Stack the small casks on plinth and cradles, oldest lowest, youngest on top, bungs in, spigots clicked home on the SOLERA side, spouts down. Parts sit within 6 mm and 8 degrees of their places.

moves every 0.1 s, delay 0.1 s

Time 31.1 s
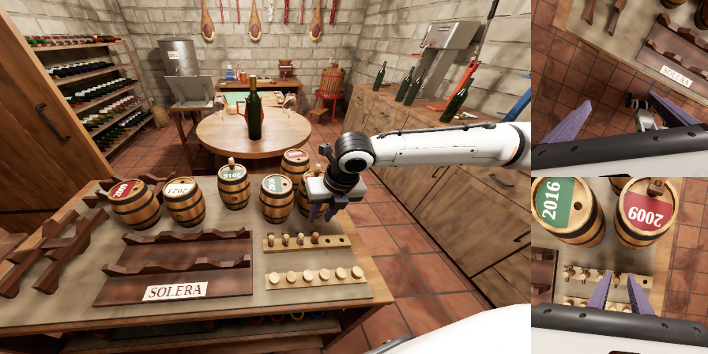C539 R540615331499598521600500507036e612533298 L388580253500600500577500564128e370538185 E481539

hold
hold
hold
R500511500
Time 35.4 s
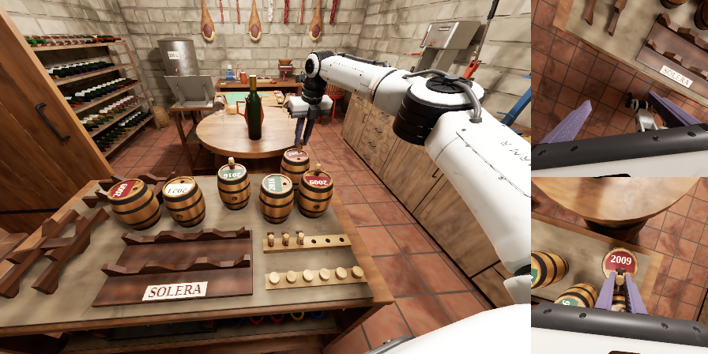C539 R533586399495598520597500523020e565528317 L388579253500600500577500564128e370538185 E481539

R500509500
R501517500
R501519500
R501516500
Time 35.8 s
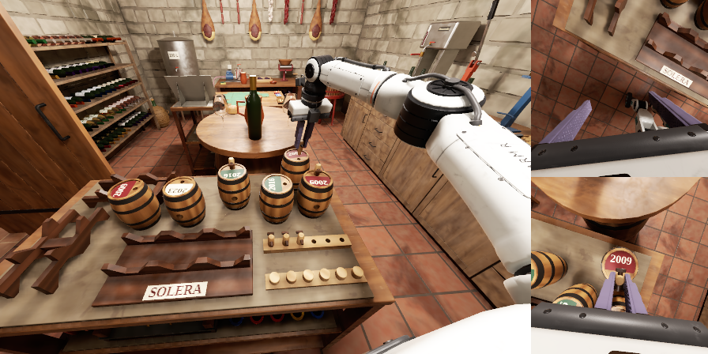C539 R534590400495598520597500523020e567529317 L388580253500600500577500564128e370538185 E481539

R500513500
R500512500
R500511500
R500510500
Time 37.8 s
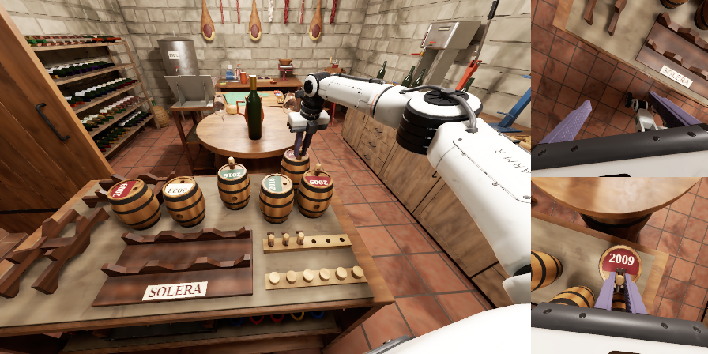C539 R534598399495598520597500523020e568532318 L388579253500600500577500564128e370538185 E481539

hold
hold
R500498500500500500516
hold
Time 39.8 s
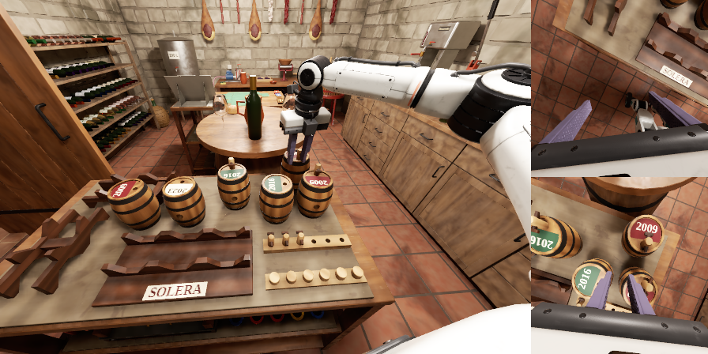C539 R525589370497599514596499526036e584525313 L388580253500600500577500564128e370538185 E481539

R480516441494498499500
R477521444494497499500
R472528450494497499500e488505506
R468535457494498499500e479507509
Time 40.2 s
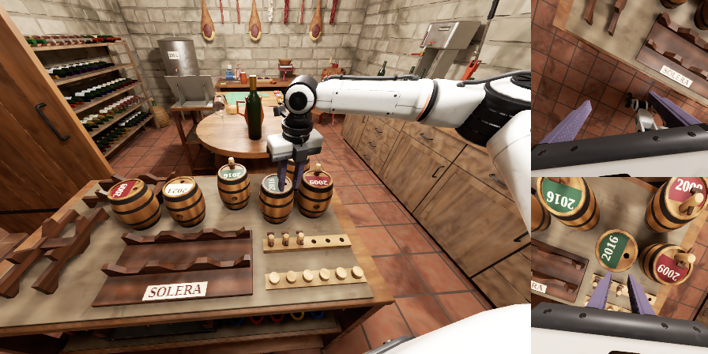C539 R516597345499600508595499530036e587526312 L388579253500600500577500564128e370538185 E481539

R465540466495498500500e470513512
R465541473495498500500e467518512
R469535480e471515509
R478526486
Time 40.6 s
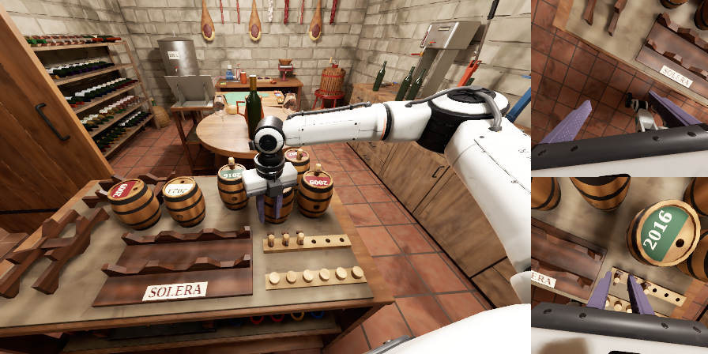C539 R501614331500600501595499533036e575531316 L388580253500600500577500564128e370538185 E481539

R489513493
hold
R500500500499499500500
hold
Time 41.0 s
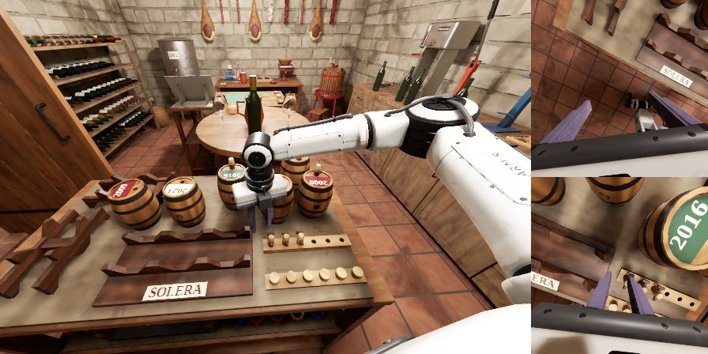C539 R497619328500600500595500533036e569534318 L388580253500600500577500564128e370538185 E481539

R500500500500500500500
hold
hold
B500500498
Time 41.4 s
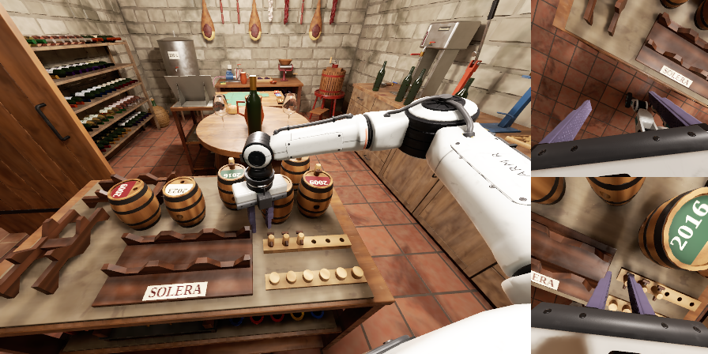C539 R497619328500600500594500533036e569534318 L388580253500600500577500564128e370538185 E481539

B500500487
B500500469
L501500501 B500500452
R502500501 B500500443
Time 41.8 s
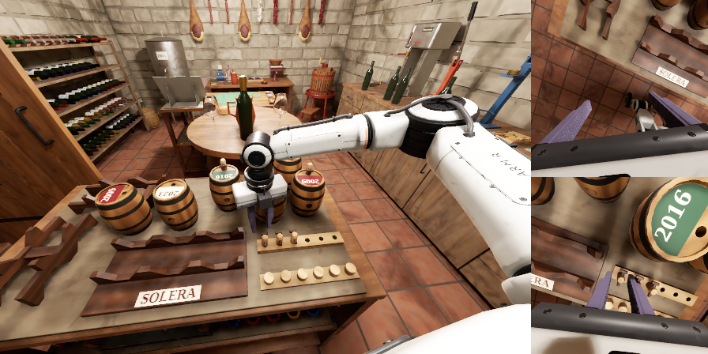C539 R497619328500600500594500533036e569534318 L388580253500600500577500564128e370538185 E481539

L501500501 B500500440
B500500445
B500500456
R499500499 B500500474
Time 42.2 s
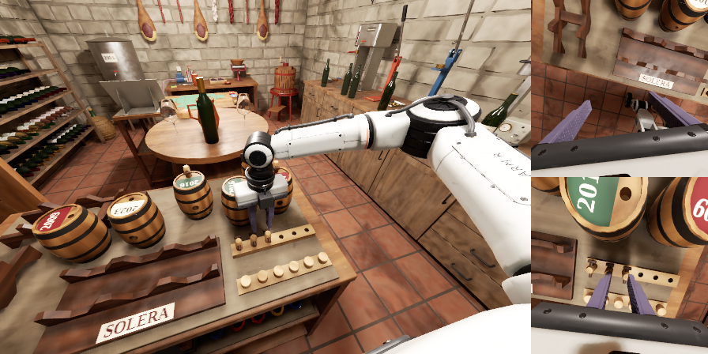C539 R497619329500600500594500533036e568534319 L388580253500600500577500564128e370537183 E481539

L499500499
R498500499
L499500499
hold
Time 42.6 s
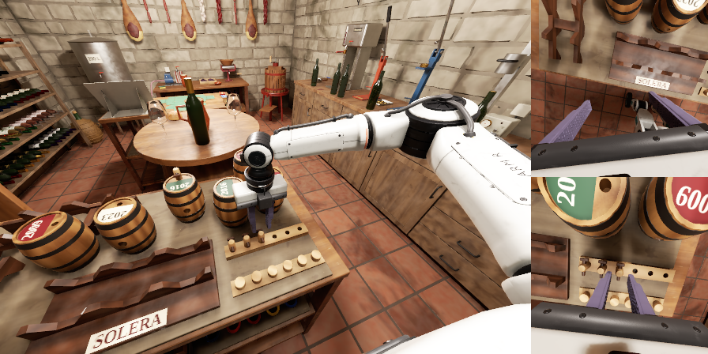C539 R497619328500600500594500533036e569534318 L388580253500600500577500564128e370538185 E481539

hold
hold
hold
R500510500
R501520500
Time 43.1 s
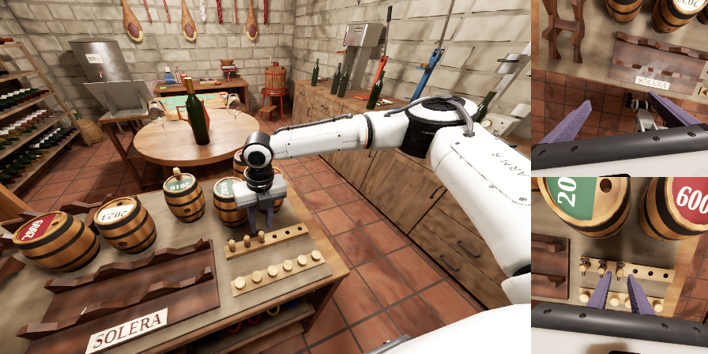C539 R497619328500600500594500533036e569534318 L388580253500600500577500564128e370538185 E481539

R501525500
R500523500
R500519499
R500514500
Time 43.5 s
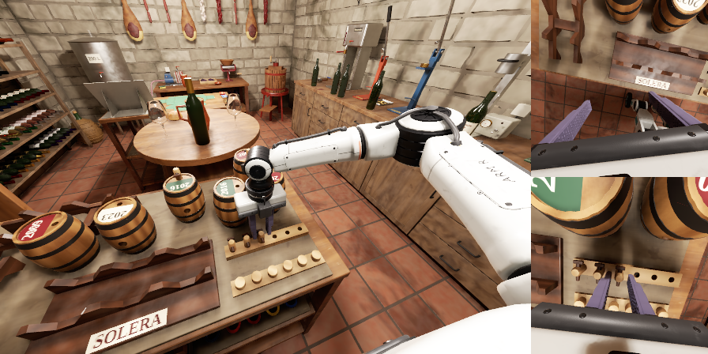C539 R497628328500600500594500533036e568539318 L388580253500600500577500564128e370538185 E481539

R500507500
hold
hold
R500500500
hold
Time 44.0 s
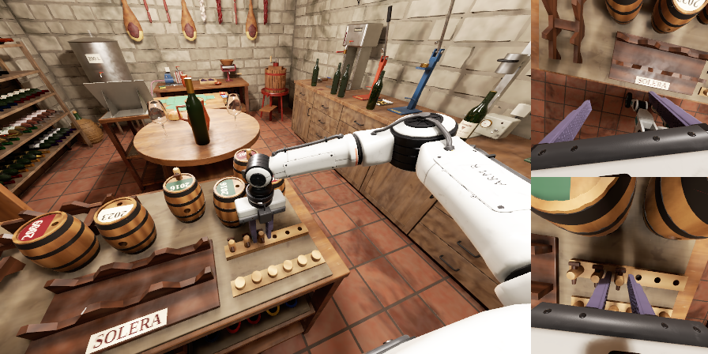C539 R497632328500600500594500533036e568541319 L388580253500600500577500564128e370538185 E481539

R500500500500500500465
hold
hold
hold
hold
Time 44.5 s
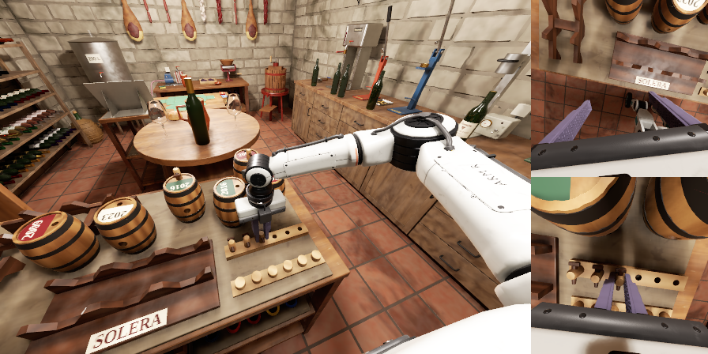C539 R497632328500600500594500533020e568541319 L388580253500600500577500564128e370538185 E481539

hold
R500495500
R500487500
R499474502500496500500e502485499
R498461506500488500500e502478498
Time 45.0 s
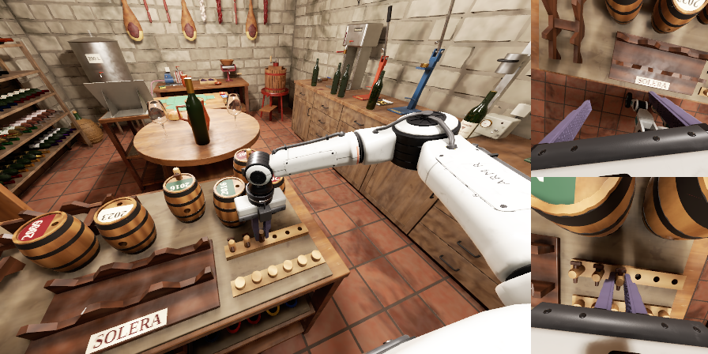C539 R497630328500600500594500533020e568540318 L388580253500600500577500564128e370538185 E481539

R496451512500475500500
R494447518500459499500
R490446523500449499500
R485448528500446499500e479484499
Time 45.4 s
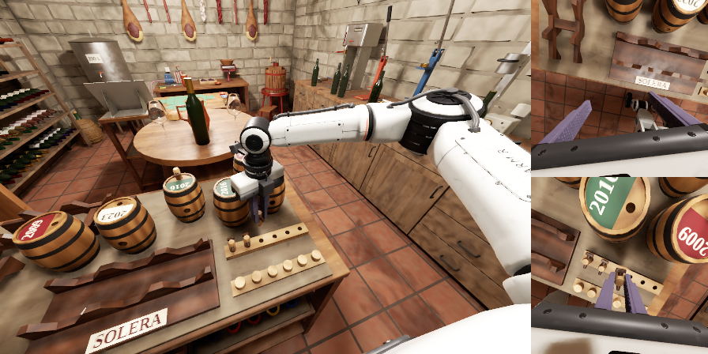C539 R495609333500600500575500566020e568531318 L388580253500600500577500564128e370538185 E481539

R479456532500447500500e469486499
R472468535501449500500e459491498
R468478536501455500500
R468487534501467500500
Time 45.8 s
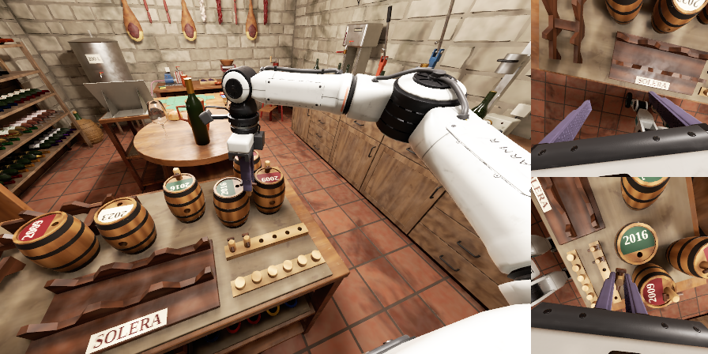C539 R486590347500600499506501600020e555526317 L388580253500600500577500564128e370538185 E481539

R474494526502480500500
R487499514502491500500
hold
hold
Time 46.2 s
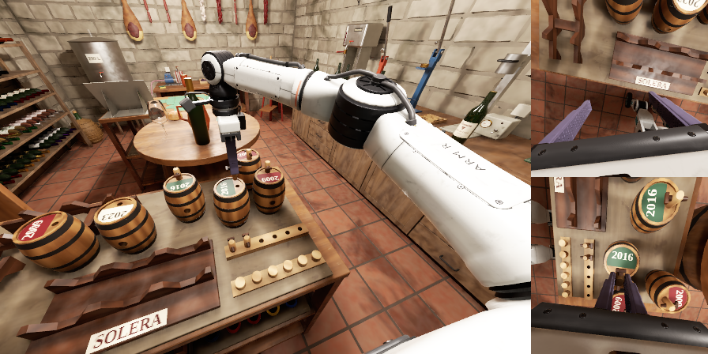C539 R476586357500600499472501596020e536527314 L388580253500600500577500564128e370538185 E481539

R500501501501500500500
R500504501
R502511501
R503516501
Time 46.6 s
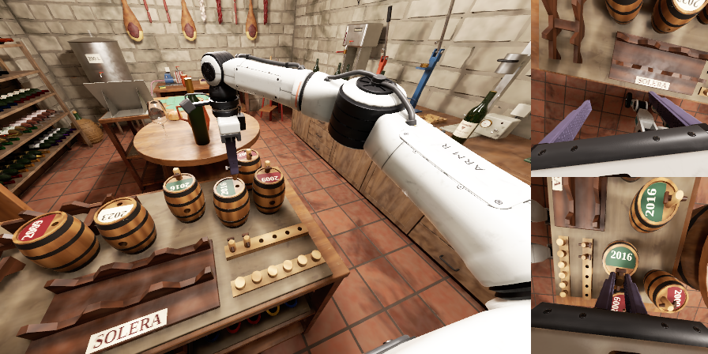C539 R476587357500600500472500596020e537527314 L388580253500600500577500564128e370538185 E481539

R503516501
R501515501
R500514500
R500512500
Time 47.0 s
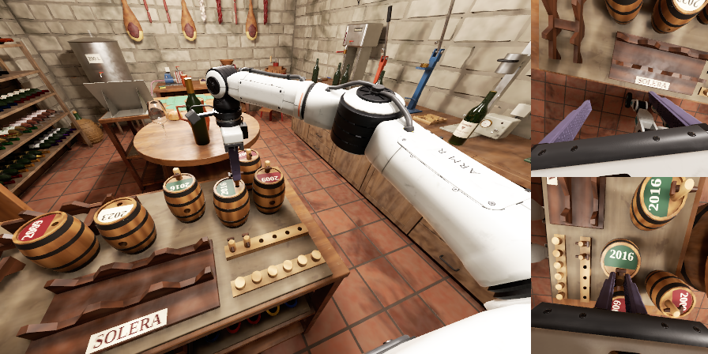C539 R477593358500600500472500596020e539531315 L388580253500600500577500564128e370538185 E481539

R500511500
R500508500
R500504500
hold
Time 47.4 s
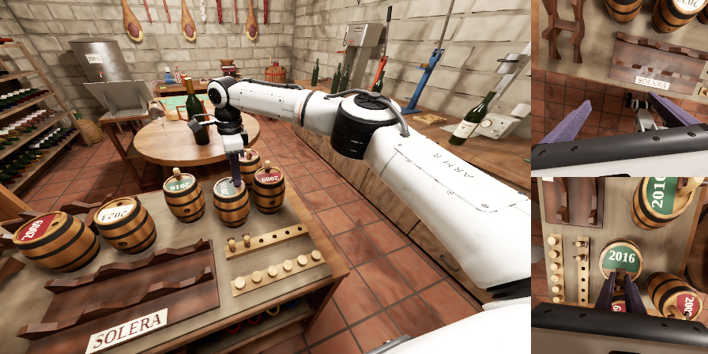C539 R477598358500600500472500596020e539533316 L388580253500600500577500564128e370538185 E481539

hold
R500505500
R500509500
R500512500
R500514501e500503500
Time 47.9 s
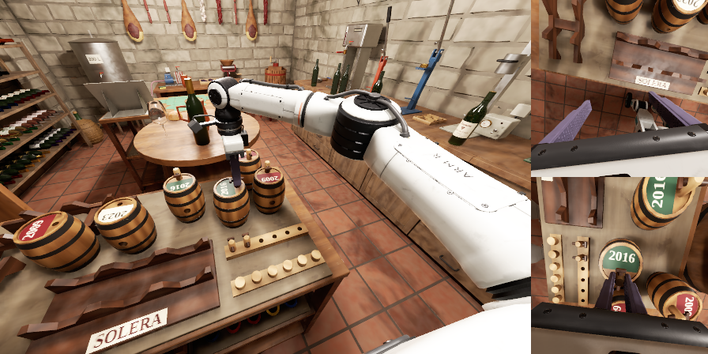C539 R477598358500600501472499596020e539534316 L388580253500600500577500564128e370538185 E481539

R500514501
R500513501
R500508501
R500503500
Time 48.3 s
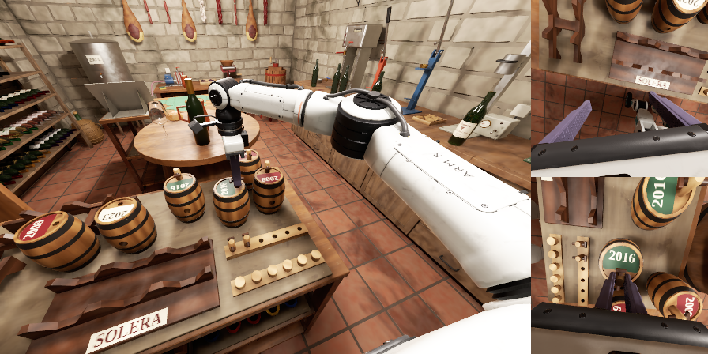C539 R477598358500600501472499596020e539533316 L388580253500600500577500564128e370538185 E481539

R500500500
R500497501
hold
R500497500
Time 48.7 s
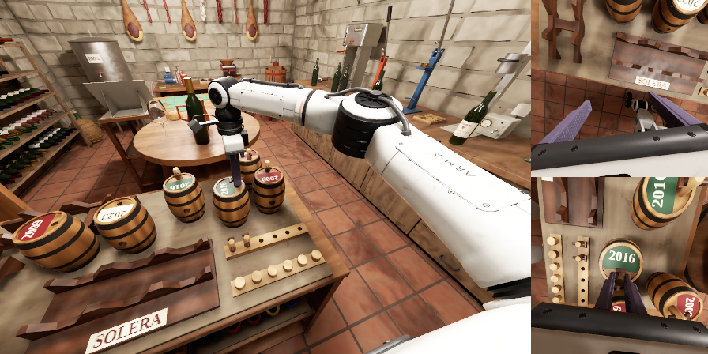C539 R477598358500600500472500596020e539533316 L388580253500600500577500564128e370538185 E481539

hold
hold
hold
hold
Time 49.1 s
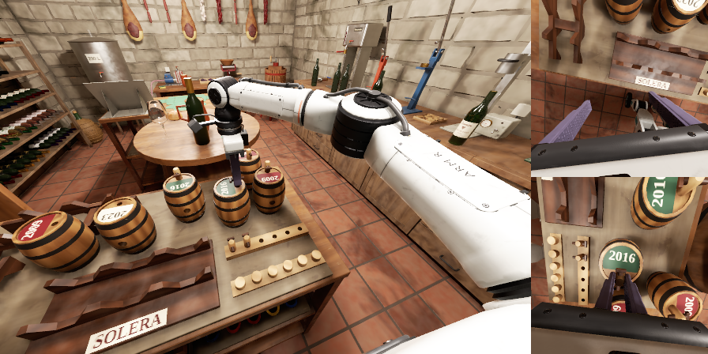C539 R477598358501600500472500596020e539532315 L388580253500600500577500564128e370538185 E481539

R500497500500500501519 L500500499500500500460
L500500499500500500460
L500500500500500500460
R500500499 L500500500500500500460
L500501500500500500460
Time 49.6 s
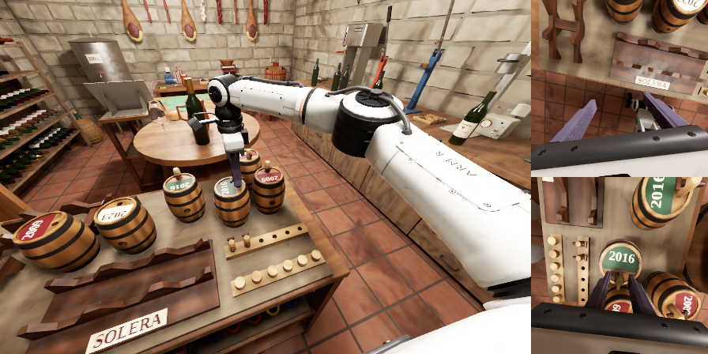C539 R477597358500600501472499596039e539532316 L388580253500600500577500564105e370538185 E481539

L500500500500500500460
L500500500500500500470
hold
hold
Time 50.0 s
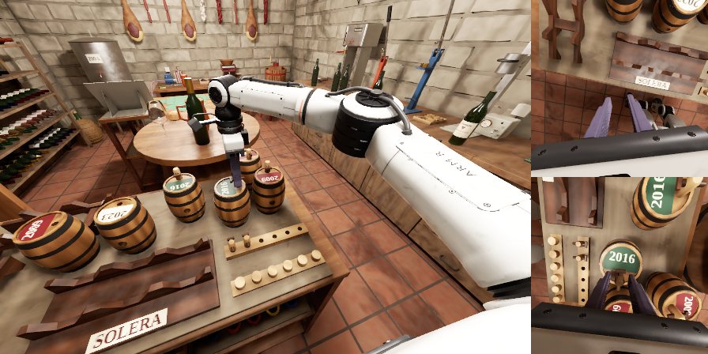C539 R477597358500600500472500596039e539532316 L388580253500600500577500564036e370538185 E481539

hold
R500496500 L507503505
R500488500 L519508515500501500500
R501477500 L532514525499502500500
R502467499 L542519532498504499500
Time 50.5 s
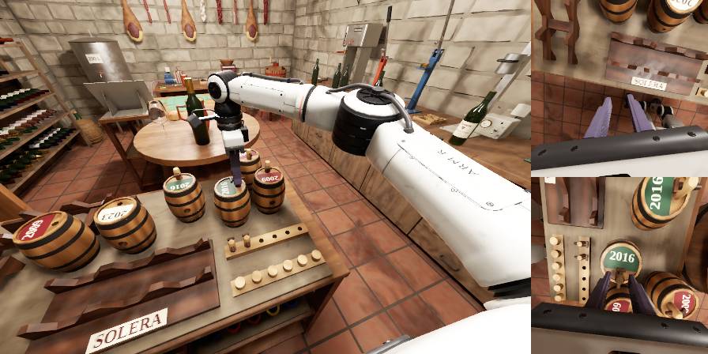C539 R477595358500600500472500596039e539531316 L392581256500600500578500563036e370536188 E481539

R514468494 L546521535497505498500
R533480486e544485505 L546520535497506498500e507478556
R548491480500501500500e562489505 L546519535497506498500
R555497477499502500500e566495501 L547519536498506498500
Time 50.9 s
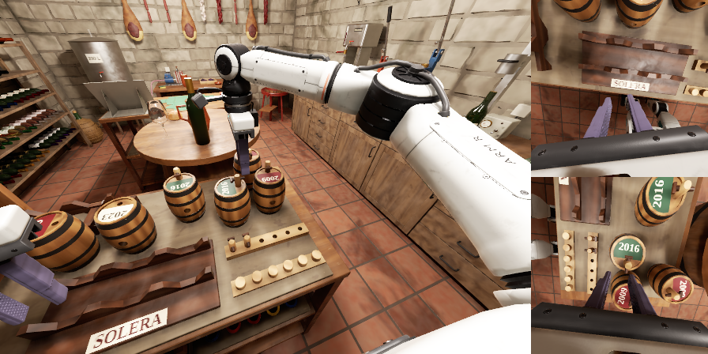C539 R487582354500600501472499596039e548525316 L413591272501600494583503556036e370526210 E481539

R557499475499503500500e565499496 L548521537498506497500
R557499475499503499500e562500490 L548522537498507497500
R557498475498502499500e557502486 L549522538498507498500
R558499475498502499500e557505481 L549521538498506498500
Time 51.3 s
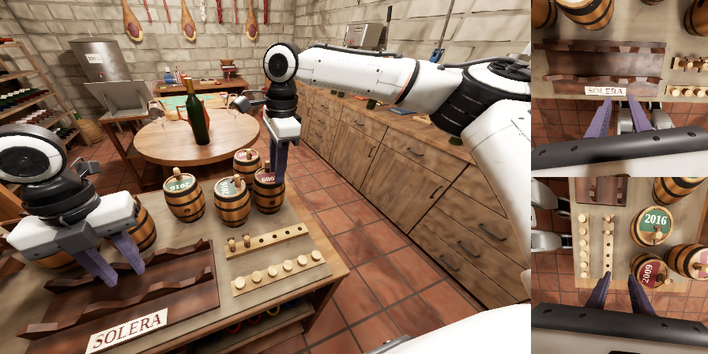C539 R511582343500600502476498597039e577523314 L434600288503599489588503548036e380523237 E481539

R558499475499503500500e555507477 L549521538497506497500
R557499475499503500500e552509473 L549521538498507497500
R557499475498503499500e549510469 L548521538498507497500
R558498475498502499500 L548521538498506497500
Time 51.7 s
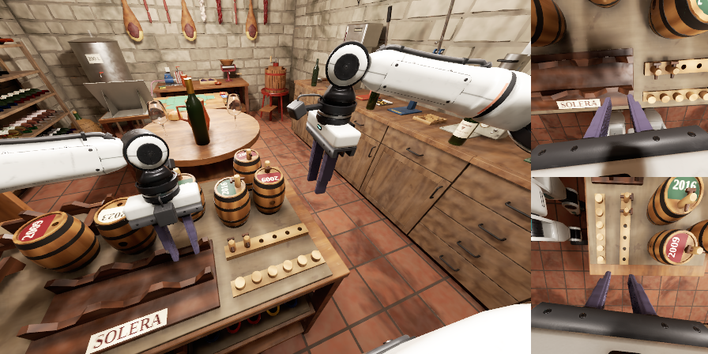C539 R533581334499600501479498598039e602526304 L452609302505599483592502540036e398528261 E481539

R557498475499502499500 L545520536499504498500
R557499475499502499500 L539517530500503499500
R554499476499502499500 L528512522
R545499480 L513505512
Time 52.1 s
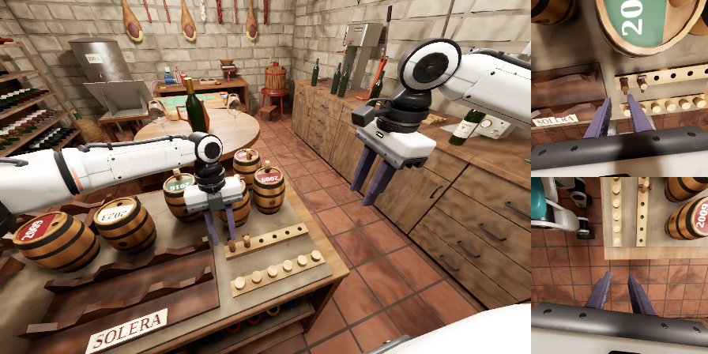C539 R561580322499600501483499598039e621533287 L473618318506598479594501533036e420537274 E481539

R532499486
R515500493 L499500501501500499500
R504500498
hold
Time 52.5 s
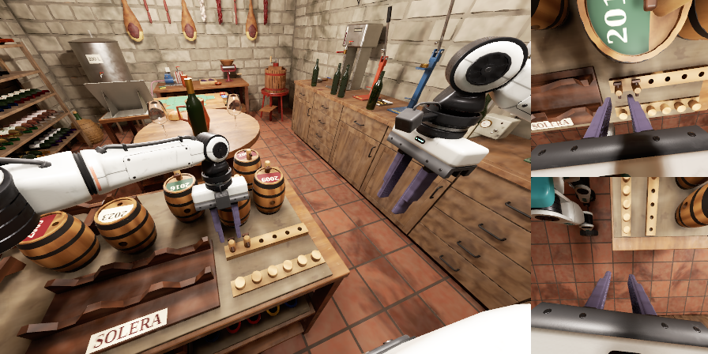C539 R572580317500600501483499599039e629539276 L475619320507598480594500533036e424539276 E481539

hold
L499510500
L499521500500499500500
L500525500
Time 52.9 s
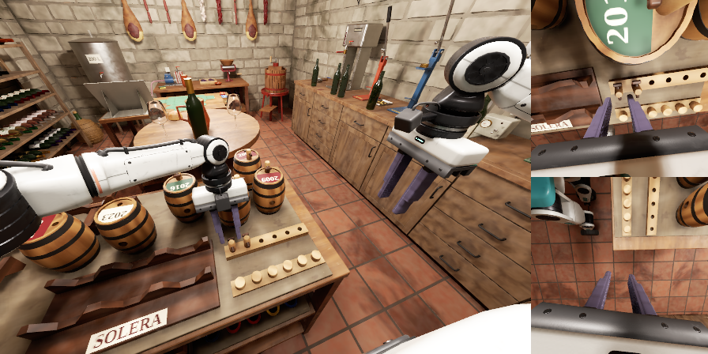C539 R572580317500600500483500599039e629539276 L475620320507598480594500533036e424540276 E481539

L500523500e503509501
L500519500
L500514500
L500507500
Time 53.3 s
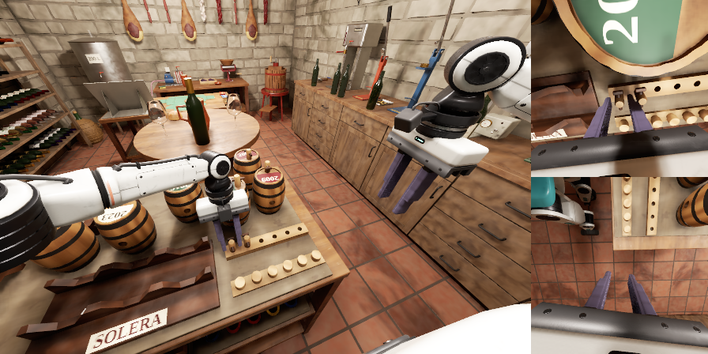C539 R572580317500600500483500599039e629539276 L475630320507598480594500534036e425545276 E481539

hold
L500500500
hold
L500500500500500500464
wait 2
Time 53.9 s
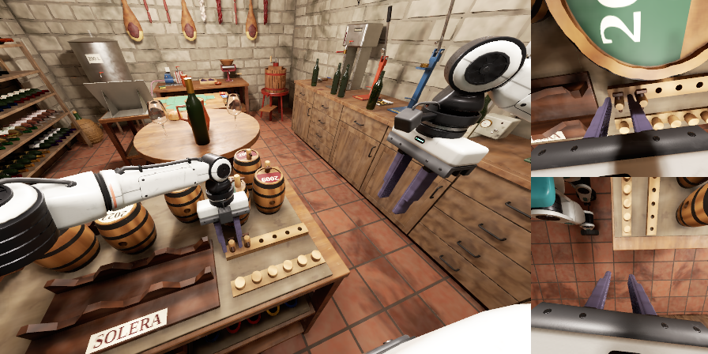C539 R572580317500600500483500599039e629539276 L475632320507598480594500534036e425546276 E481539

hold
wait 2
L500499500
L500492500
L499483501501501500500
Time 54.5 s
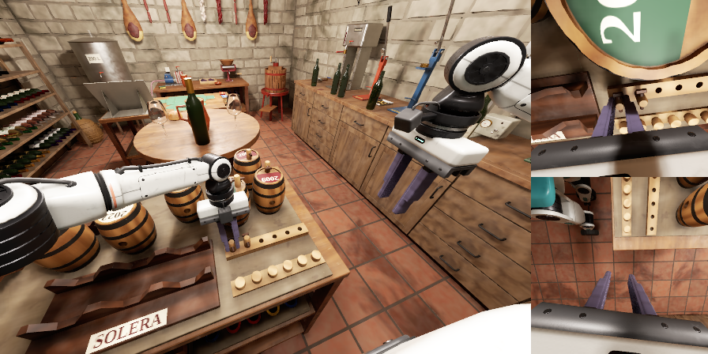C539 R572580317500600500483500599039e629539276 L475632320507598480594500534019e425546276 E481539

L494474503502506499500
L487470506502514498500
L473472513505528496500
L460477518508542495500e479486492
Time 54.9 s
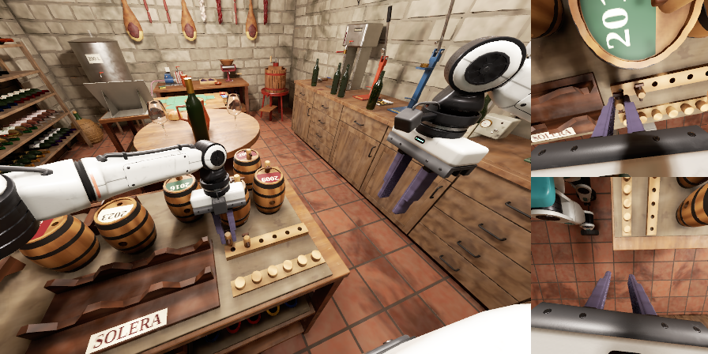C539 R572580317500600500483500599039e629539276 L472622321507598482597498523019e422541275 E481539

L454479518508548495500
L455478517508549497500
L455477515508549498500
L455476513508550499500e477488486
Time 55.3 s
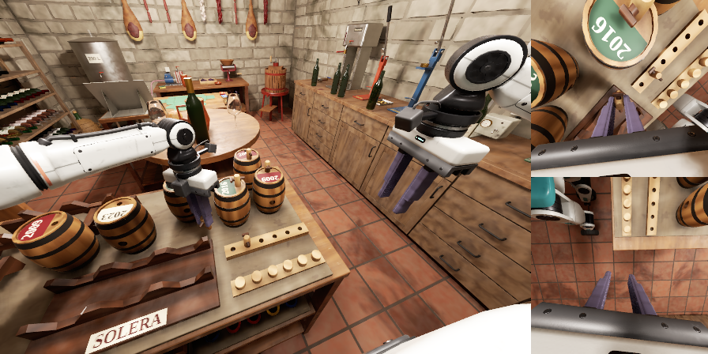C539 R572579317500600500483500599039e629539276 L456613328505599489593492465019e412536271 E481539

L455476511508550500500e478487486
L455476510507550502500e479490484
L456475507507550503500e479491484
L456474505506550504500e480490483
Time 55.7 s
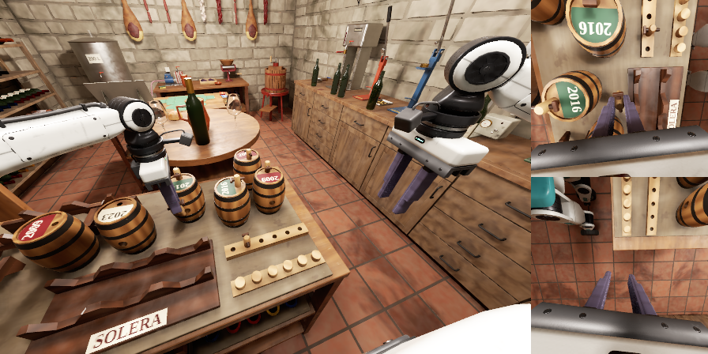C539 R572580317500600500483500599039e629539276 L436602333502600499544498410019e402532265 E481539

L456474503506550505500
L457474501505549506500
L458473499505549508500
L458474498504549509500e484491481
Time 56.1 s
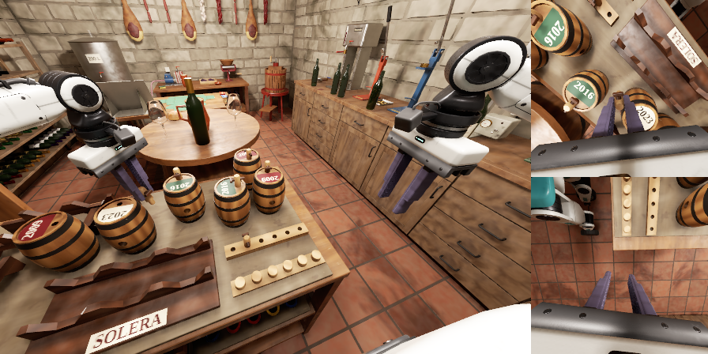C539 R572580317500600500483500599039e629539276 L415589335498600510462508408019e393528257 E481539

L459479496504549510500e483492479
L462486494503546510500e483497479
L474504495502532507500
L487520498501517504500
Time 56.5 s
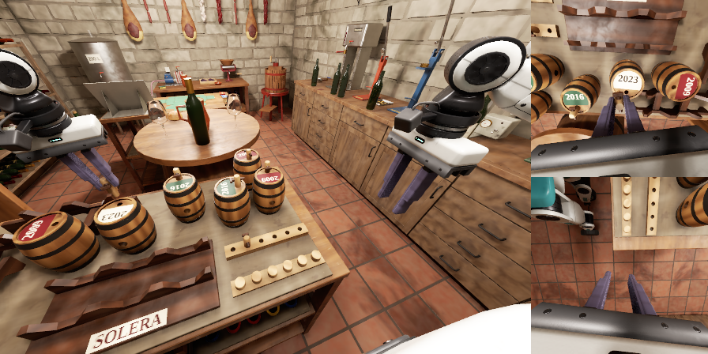C539 R572580317500600500483500599039e629539276 L397581333494598519410503457019e386526248 E481539

L496518500500507502500
L499507500
hold
hold
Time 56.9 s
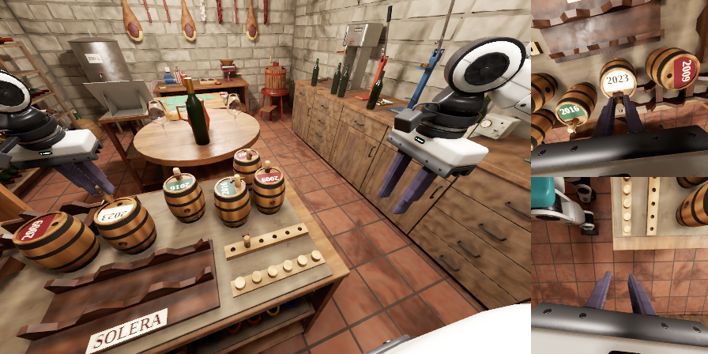C539 R572580317500600500483500599039e629539276 L393586333494598520404500472019e383529245 E481539

L498505506
L497511511
L497514512
L497513510
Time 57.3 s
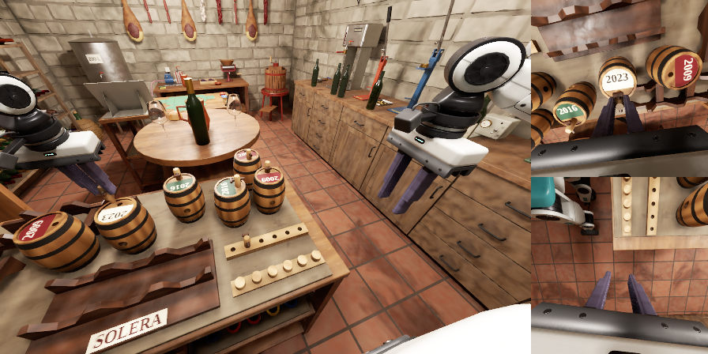C539 R572580317500600500483500599039e629539276 L393589335494598520404500472019e384530248 E481539

R500500500 L498512506
L499511502
L500510501
L500511500
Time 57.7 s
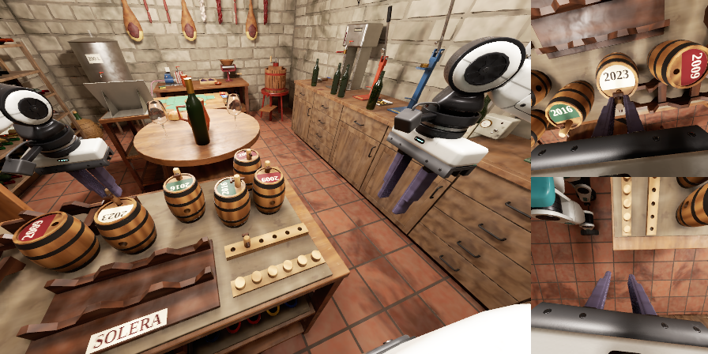C539 R572580317500600500483500599039e629539276 L392594338494598520404500472019e386533250 E481539

L500510500
L500508500
L500504500
hold
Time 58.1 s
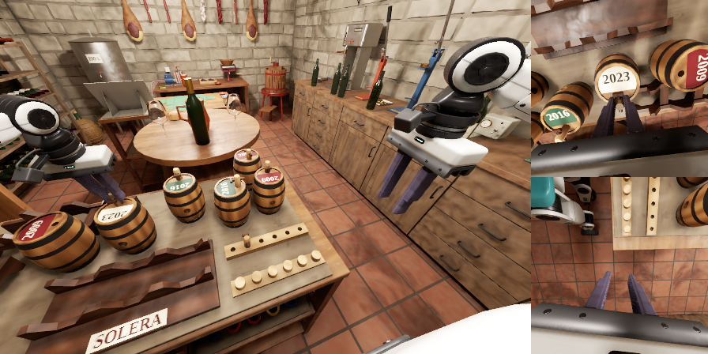C539 R572580317500600500483500599039e629539276 L392598338494598520404500472019e385535250 E481539

hold
L500505500
L500508501
L500511501
L499514501
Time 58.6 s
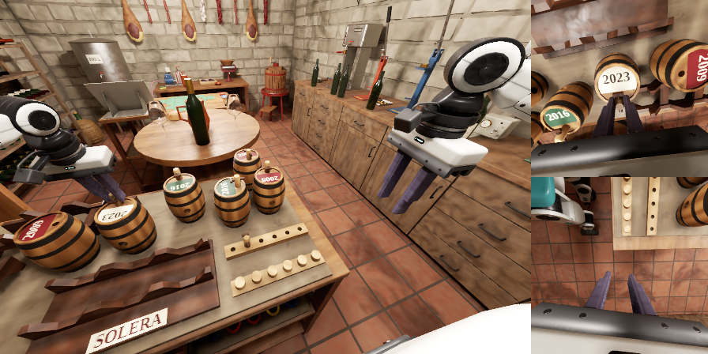C539 R572580318500600500483500599039e628539276 L392598338494598521404500472019e385535250 E481539

L499514501
L500512501
L500508500
L500503500e500496498
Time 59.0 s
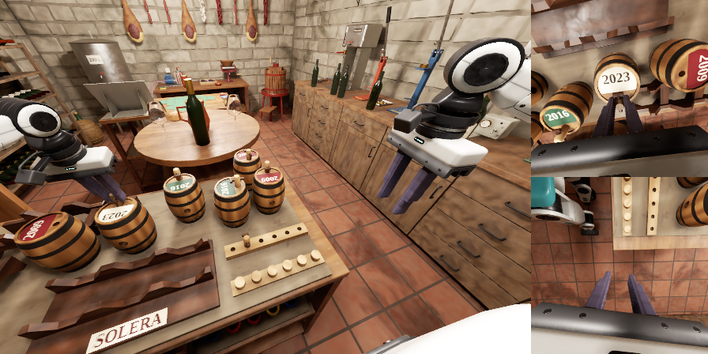C539 R572580318500600500483500599039e628539277 L391599339494598521404500472019e385535250 E481539

L500499500
L500497500
L501496499
hold
